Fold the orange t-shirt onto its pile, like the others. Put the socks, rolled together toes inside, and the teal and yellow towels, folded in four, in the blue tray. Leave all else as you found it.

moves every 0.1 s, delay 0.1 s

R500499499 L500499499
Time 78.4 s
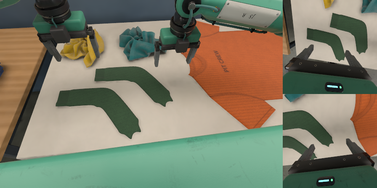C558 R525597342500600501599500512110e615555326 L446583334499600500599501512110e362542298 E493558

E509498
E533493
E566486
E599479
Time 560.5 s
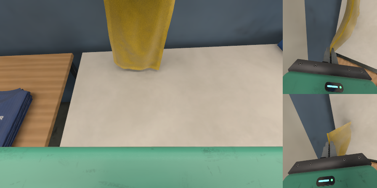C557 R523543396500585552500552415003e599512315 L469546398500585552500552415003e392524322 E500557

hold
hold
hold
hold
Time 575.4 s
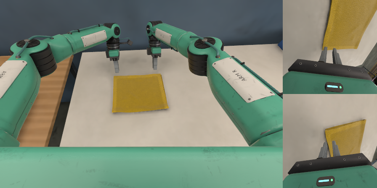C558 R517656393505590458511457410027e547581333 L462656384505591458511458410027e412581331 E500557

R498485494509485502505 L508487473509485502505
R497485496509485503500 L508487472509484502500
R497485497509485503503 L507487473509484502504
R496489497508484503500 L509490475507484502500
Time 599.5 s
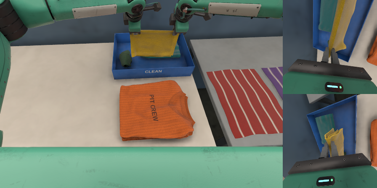C557 R537605405498588548501548412010e608539320 L490606404499588548501548412008e408547333 E500557

hold
hold
hold
hold
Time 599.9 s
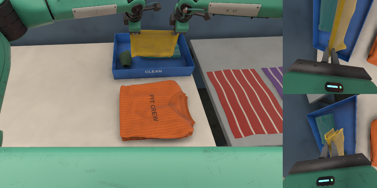C557 R537605405498588548501548412010e608539320 L490606404499588548501548412008e408547333 E500557

hold
hold
hold
R507502511504500500500 L505502510504499501500
R515506523507500500500 L512506522507499501500
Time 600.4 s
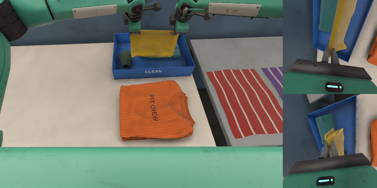C557 R537605406498587549501549413010e608539320 L490606405499587549501549413008e408547333 E500557

R519508529508499500500 L517509528508499501500
R520508530509499499500 L517508528509499500500
R519507529509500499500 L516507527509499500500
R518506528509500500500 L515506527509499501500
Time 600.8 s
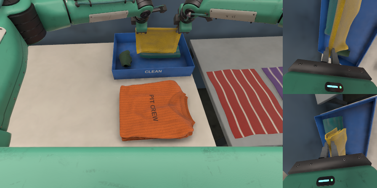C557 R545609418498581559502559419010e609543320 L497610417498581558502558419008e417551335 E500557

R518506528509499500500 L514507527509499501500e531511503
R518507528509499499500 L514509527509499500500e529511501
R511512528509500499500 L508512527509499500500
R504517527509500500500 L500517526509500501500
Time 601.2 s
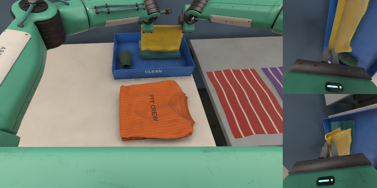C557 R552613431497573568503568427010e609549321 L504614429497574568503568426008e430556337 E500557

R499520526508500500500 L495520526509500501500
R498520526508500500500 L494520526509499500500
R500520526508501500500 L495520526509499500500
R501518524508501500500e477520510 L496519523508500501500
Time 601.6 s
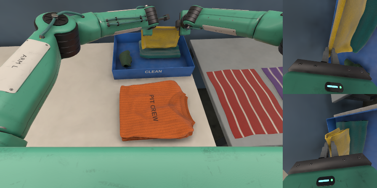C557 R551622443496565576503576435010e603557325 L504623441497565576503576435008e438564336 E500557

R501510514e483512507 L497511514505500501500
R501502504503500499500
hold
hold
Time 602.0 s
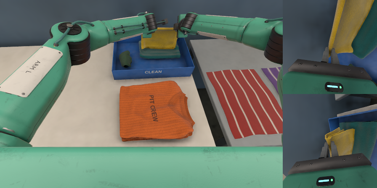C558 R551627448496561580503580440010e598563327 L504628446497561579502579439008e444570335 E500557

hold
hold
hold
hold
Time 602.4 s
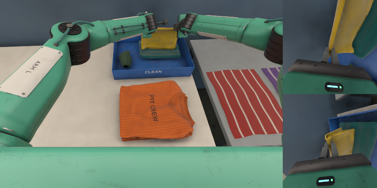C558 R551627448496560580503580440010e598563328 L504628446497561579502579439008e444570335 E500557

hold
hold
hold
R501505495 L497505495
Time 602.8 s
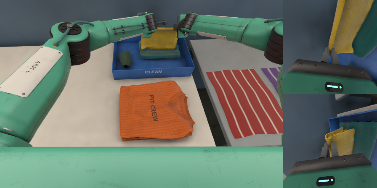C557 R551627448496560580503580440010e598563328 L504628446497561579502579439008e444570335 E500557

R502511491 L496511491
R502514490 L496514490
R502512489 L496512489
R502510485499501499500 L496510485500499500500
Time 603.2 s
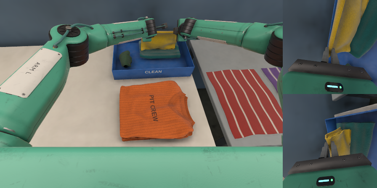C557 R551632445496560580503580440010e599565327 L504633443497561579502579439008e442572335 E500557

R503507482498501499500 L497507482499499500500
R503505480 L497506480e492499501
R503505479498500500500 L498505479498499500500
R504506479 L498506479
